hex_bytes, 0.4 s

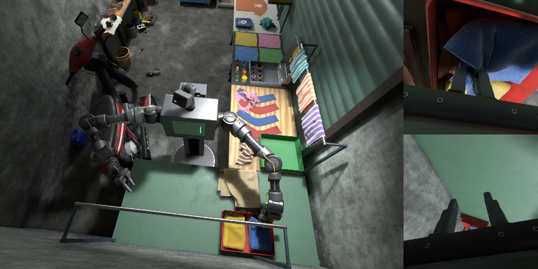R -439 1270 297, 38 78 -49, 8 50 86, 45. L 419 1406 94, -19 96 -22, -9 -24 -97, 15. Base. Camera 2278, 2 88 48, 100 -2 0

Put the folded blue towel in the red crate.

80080080080080080097E7ED80F7BE83B7F97F5A99800800800
